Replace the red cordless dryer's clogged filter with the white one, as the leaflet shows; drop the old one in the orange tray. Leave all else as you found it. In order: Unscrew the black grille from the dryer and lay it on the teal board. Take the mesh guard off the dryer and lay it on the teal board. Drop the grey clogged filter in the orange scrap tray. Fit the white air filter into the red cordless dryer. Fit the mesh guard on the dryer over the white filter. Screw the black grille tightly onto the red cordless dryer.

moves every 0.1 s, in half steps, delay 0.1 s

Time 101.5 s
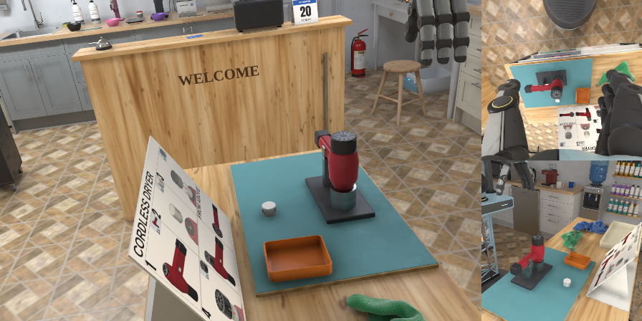C527 R585551465500600500497500400153t500408676i530590678m500590678r470590678e692442447

hold
R498502501500506500500t500503500i500497500m500497500r500497500
R492506500500514500500t500507500i500493500m500493500r500493500
R484512503500530500500t500510500i500490500m500490500r500490500
R478516502500550500500t500510499i500490499m500490499r500490499
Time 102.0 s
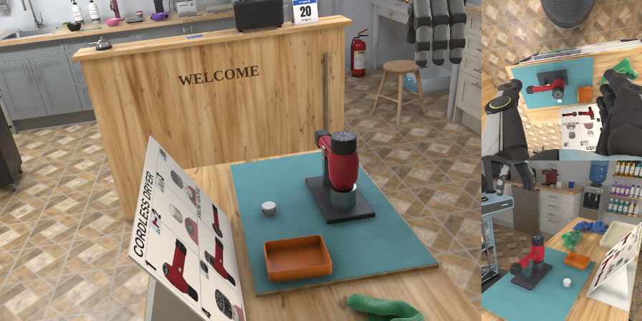C527 R584552465500600500490500400148t500413677i530584679m500584679r470584679e691442447

R470520505500568500500t500509499i500490499m500490499r500490499
R464526506500578500500t500507500i500490500m500490500r500490500
R460532506500584500500t500507500i500490500m500490500r500490500
R456534507501586502500t500507500i500489500m500489500r500489500
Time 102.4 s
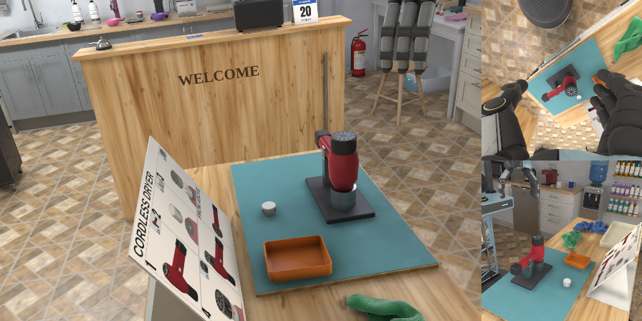C527 R578557466500600500443500418125t500423676i530571678m500571678r470571678e684443446

R454536507501588502500t500507500i500489500m500489500r500489500
R452538506501588502500t500508499i500489500m500489500r500489500
R450540506500590500500t500508499i500489500m500489500r500489500
R450540506500590500500t500509499i500489500m500489500r500489500
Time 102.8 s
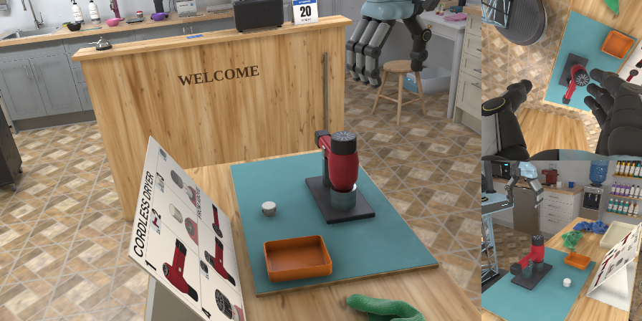C527 R568565467500600500405500469103t500432676i530558678m500558678r470558678e671446445

R452542508501590502500t500509500i500495500m500495500r500495500
R452544508502592501500t500510500i500495500m500495500r500495500
R454546505502594501500t500511500e435528471
R454548505501596502500t500499500i500499500m500499500r500499500
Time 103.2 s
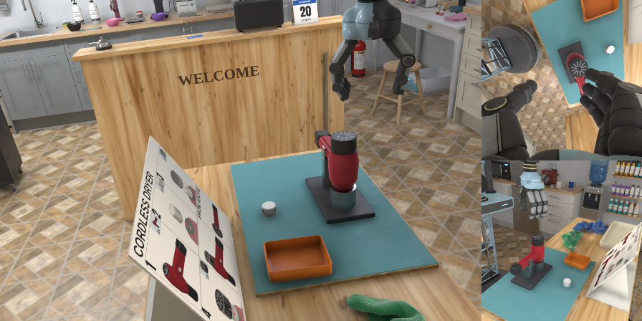C527 R557574468501600500407501536084t500442676i530550678m500550678r470550678e657450441

R456548505501596502500t500506500i500495500m500495500r500495500
R462546507501594502500t500502500i500499500m500499500r500499500
R468546505501592502500t500505500
R476538503501582502500t500505500i500498500m500498500r500498500
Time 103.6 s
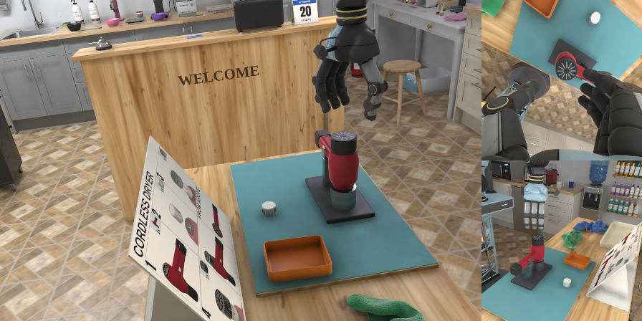C527 R549584469501600500451500587077t500447676i530547678m500547678r470547678e644457435

R486532502501570502500t500513499i500493500m500493500r500493500
R492524502501548502500t500502500i500501500m500501500r500501500
R498516501501528502500
R500508500501514502500i500504500m500504500
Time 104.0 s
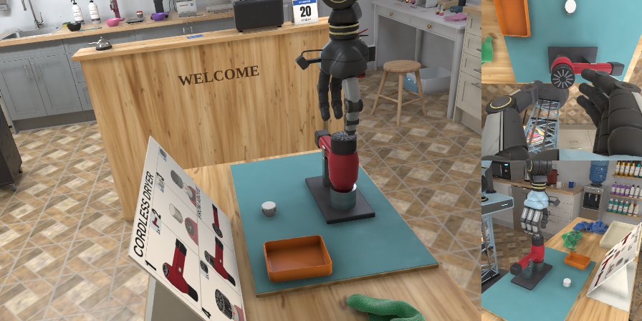C527 R545590470500600500494500600068t500454676i530545678m500545678r470545678e637462430

hold
R500500500
hold
R500502500
R500518500
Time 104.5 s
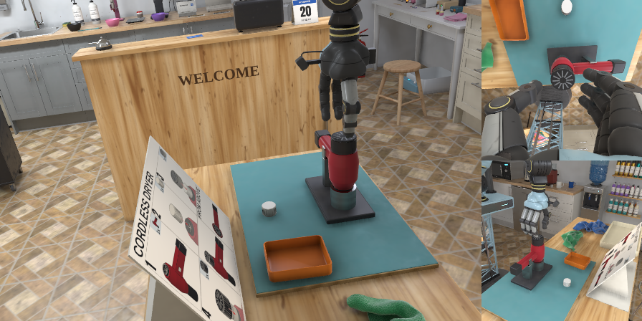C527 R545591470500600500498500600073t500451676i530547678m500547678r470547678e636463429

R499534498
R499544498
R499542498t500502500i500498500m500498500r500498500
R500532500t500505500i500495500m500495500r500495500
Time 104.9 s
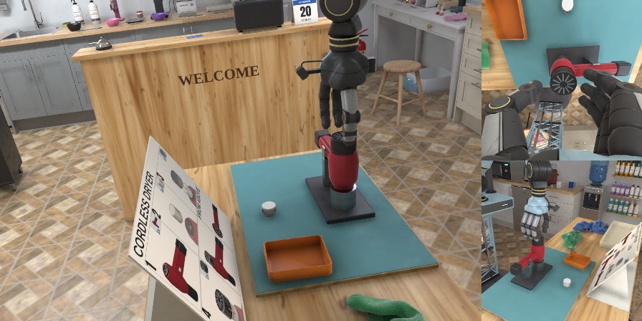C527 R545597469500600500498500600073t500451676i530547678m500547678r470547678e633465429

R501520502t500509500i500491500m500491500r500491500
R500510500t500511500i500489500m500489500r500489500
R500504500t500512500i500489500m500489500r500489500
R500502500t500512500i500489500m500501500r500489500
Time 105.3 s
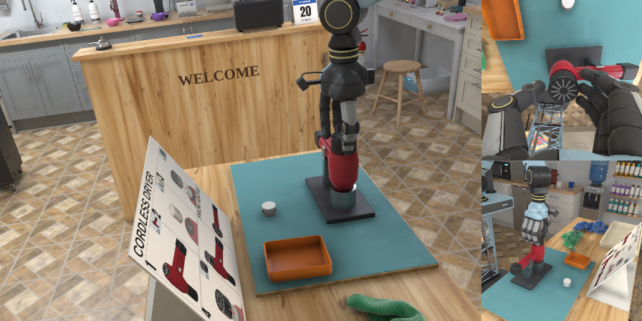C527 R545602469500600500498500600059t500458676i530539678m500540678r470540678e631466429

Rt500501500i500501500m500499500r500501500
Rt500507498i500499499m500493499r500499499
R500502500t500514495i500496498m500485497r500496498
Rt500519494i500492498m500484497r500492498
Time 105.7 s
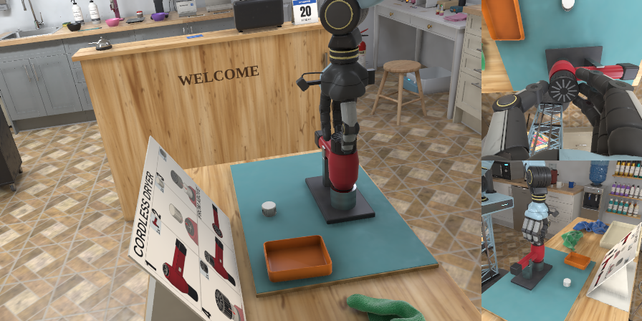C527 R545602469500600500498500600053t500464676i530533678m500540678r470534678e631466429

R500500500499498498500
R500500500499492498500t500521494i500492499m500479496r500492499
R501500502500482500500m500478496r500492499
R501500502500462500500t500521494i500495499m500477496
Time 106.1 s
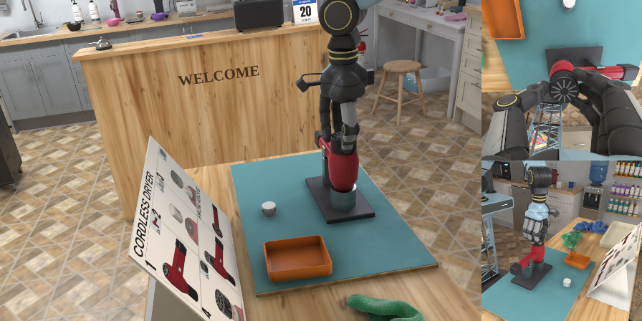C527 R545602469500600500496500600051t500467675i530525676m500540678r470528677e630467429

R501500502498442501500i500497499r500492498e504494520
R501500502498422501500
R501500502498410501500
R501500502498406499500
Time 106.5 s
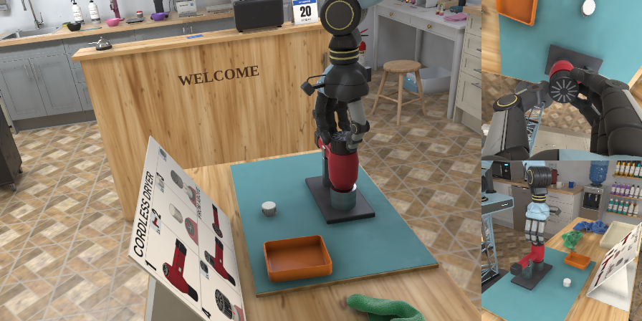C527 R545602469500600500466500594050t500466675i530523676m500540678r470527677e632465433

R501500502499406498500
R501502502500404500500
R503502503498404501500
R501502504498406499500
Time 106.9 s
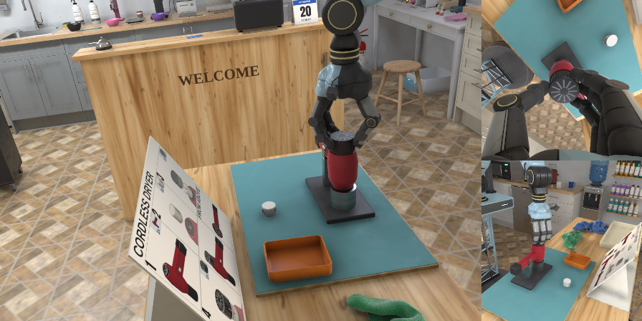C527 R546602469500600501410499543050t500466675i530523676m500540679r470527677e633463441

R501502504499406498500
R499502502499406498500
R501502502499406498500
R499502502498404499500
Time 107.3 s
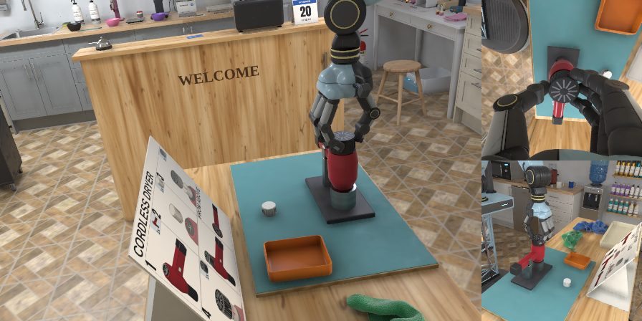C527 R546602470500600501403500475050t500466675i530523676m500540679r470527677e635462449

R501502502498404501500
R499502502500406500500
R498502501499406498500e501502525
R498502501499406498500
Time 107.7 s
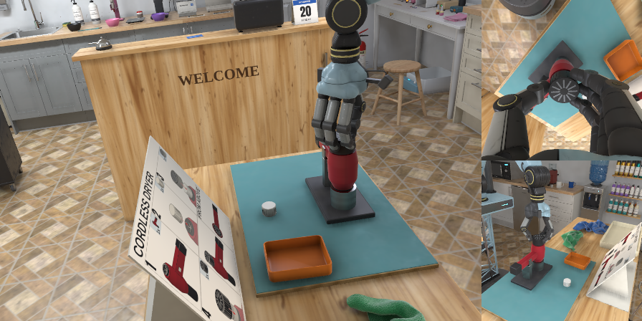C527 R546602471499600500442500419050t500466675i530523676m500540679r470527677e636462457

R499502502500406500500
R499502502500406500500
R498502501500404500500
R496502499500404500500
